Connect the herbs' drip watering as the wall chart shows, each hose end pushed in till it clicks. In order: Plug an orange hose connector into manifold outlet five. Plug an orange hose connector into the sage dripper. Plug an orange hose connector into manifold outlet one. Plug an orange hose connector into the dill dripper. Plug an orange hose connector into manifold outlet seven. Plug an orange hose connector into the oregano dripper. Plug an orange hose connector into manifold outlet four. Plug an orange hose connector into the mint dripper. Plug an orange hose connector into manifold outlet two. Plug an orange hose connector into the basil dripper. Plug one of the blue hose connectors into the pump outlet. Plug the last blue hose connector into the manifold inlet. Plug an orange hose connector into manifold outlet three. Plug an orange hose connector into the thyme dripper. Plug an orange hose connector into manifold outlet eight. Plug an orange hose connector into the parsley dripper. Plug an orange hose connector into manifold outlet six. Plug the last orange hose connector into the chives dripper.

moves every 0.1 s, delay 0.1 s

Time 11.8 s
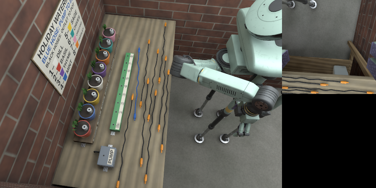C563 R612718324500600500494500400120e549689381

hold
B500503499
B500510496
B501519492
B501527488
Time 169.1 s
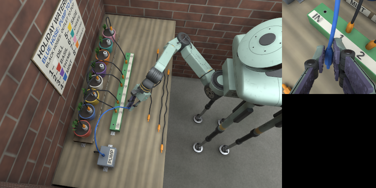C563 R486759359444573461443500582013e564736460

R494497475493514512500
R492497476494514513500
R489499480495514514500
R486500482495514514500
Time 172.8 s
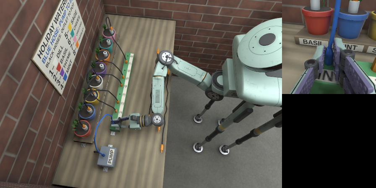C563 R465767339402519500499496600013e537738427

hold
hold
hold
hold
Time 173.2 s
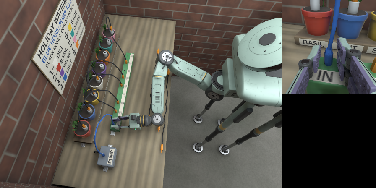C563 R465767339402519500499496600028e537738427

hold
R501500500
R509497500500501498500
R519494501500503495500
R527491501500506490500
R530492501499508486500
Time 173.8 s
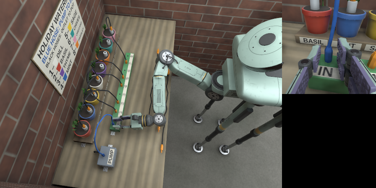C563 R470765339403524502502496600028e538735426

R529492500499510484500
R525494500498511483518
R521495501497511483500e496493482
R520496502497512484500
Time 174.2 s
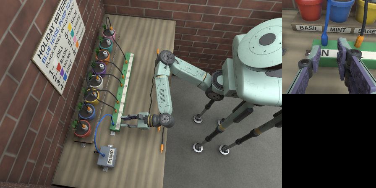C563 R480762340410543513513496599028e537733422

R518496502497512485500e497492484
R516498503496512485500e501486486
R515498504495513485500e502487489
R514498505495513486500e503488492
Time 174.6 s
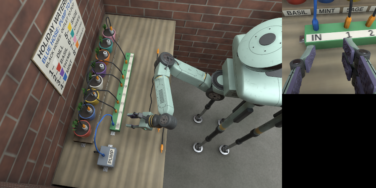C563 R489761341428564525531497595046e536728415

R513499506494513486500e504487494
R512498506494513487500e503491496
R512499507493514488500e505489498
R511500507493514488500e505490500
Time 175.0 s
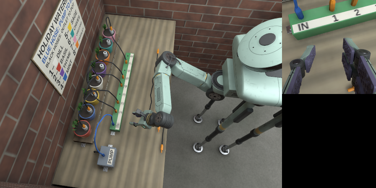C563 R495760343448580531548498588046e538723413

R511499507492514489500
R511499507492515489500
R510500507492515490500e501501505
R510500507492515491500e506493508
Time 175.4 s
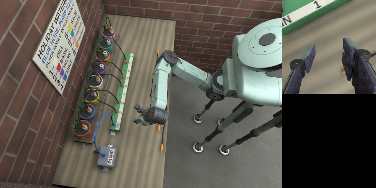C563 R499760346466589530563498577046e538723414

R510500507491515492500e506493510
R510500506491515493500e503501511
R510500506491516493500
R511499507491516494500
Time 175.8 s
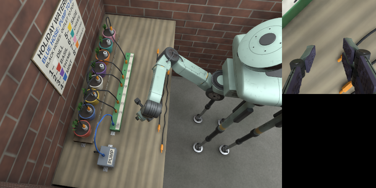C563 R503760349483596524579499561046e540721418

R510499507491516495500
R510499506491516495500
R509500506491516495500
R509500506491516496500
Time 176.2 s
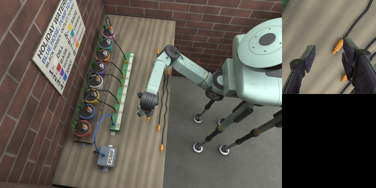C563 R508759352495599513591499541046e542724425

R509501506491517497500
R508502505491518498500
R507503504491517499500
R506505504491517499500
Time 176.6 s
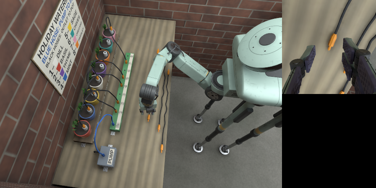C563 R512760354501600498599499513046e546726435

R505507503492516499500e508510519
R504508502493515499500e507510517
R502508501495512500500e506508513
R500507501497508500500
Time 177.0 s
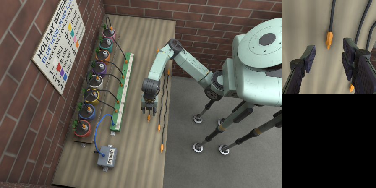C563 R514762355500599488600499493046e549729441

R500504500498504500500
hold
hold
hold
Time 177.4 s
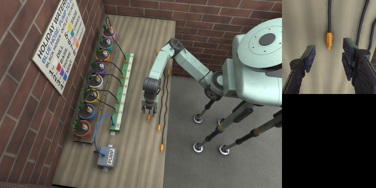C563 R514764355499599485599499485046e550731443

R500507501500500500482
R501514502
R501521502
R501524502
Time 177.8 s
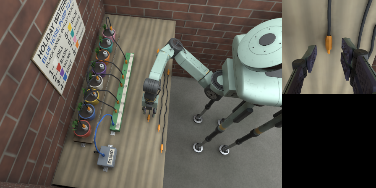C563 R514768356499599485599499485037e550732444

R501523502
R500517502
R500511501
R500507500
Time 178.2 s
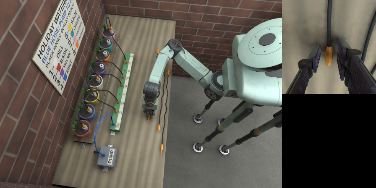C563 R514777357499599485599499485028e550736447

hold
R500501500
R500500500500500500472
hold
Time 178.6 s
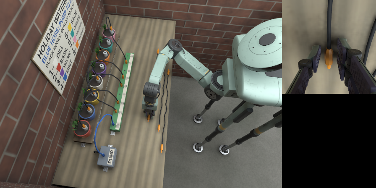C563 R514778357499599485599499485028e550737447

hold
hold
hold
hold
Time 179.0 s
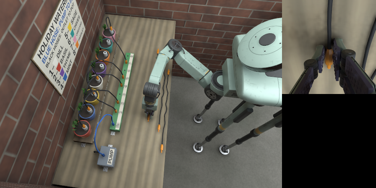C563 R514778356499599485599499485014e550737447

hold
hold
hold
hold
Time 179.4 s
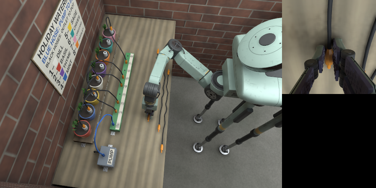C563 R514778356499599485599499485014e550737447

R500497500502497500500
R500492500504493500500
R500487500507489499500
R500484501509486499500e491488482
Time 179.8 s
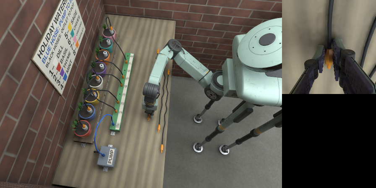C563 R514775357501600490600499494014e549734444

R499483502510485500500e491487481
R498483503511485501500e493485481
R496484504512485502500
R495486505512485502500
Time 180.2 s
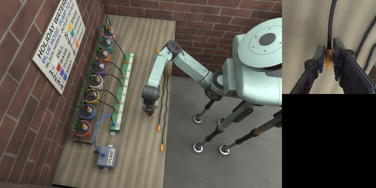C563 R513768358500600506599499516014e546728436

R493487507512485503500
R492489508512485504500
R490490509512485505500
R489491511512486505500
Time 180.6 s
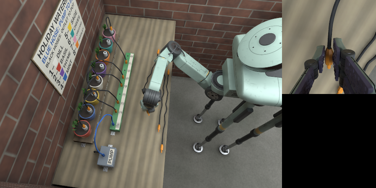C563 R511764361494598520594499535014e545724431

R488493512512487506500
R487494512513487507500
R486495513513487508500
R485496514512487508500
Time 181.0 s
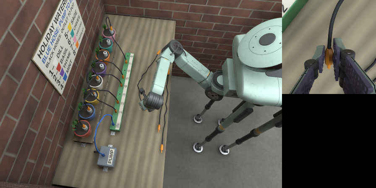C563 R504760366477590537584499555014e547718429

R485496514512487509500
R486495513512488510500
R486495513511489511500
R485495513511489511500
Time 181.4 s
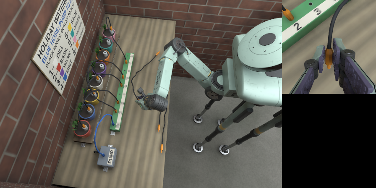C563 R499759372461580545574499567014e549715430

R484496513511489512500
R484497513511490512500e507499510
R484498512510490512500e501510513
R482499512510490513500e501512514
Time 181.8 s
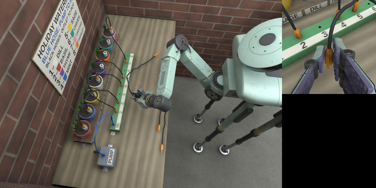C563 R491757378438562549561499579014e553715435

R481500512509490514500e503511514
R480501511509491515500e501516515
R479503512509491515500e502514514
R477505512509492515500
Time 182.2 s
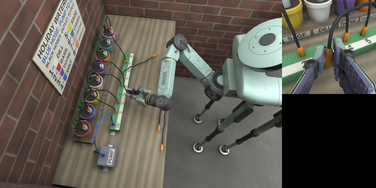C563 R484757382423543547552499586014e554719439

R477505511508492515500
R478506509506493514500
R483505507505494511500
R489503505503496507500
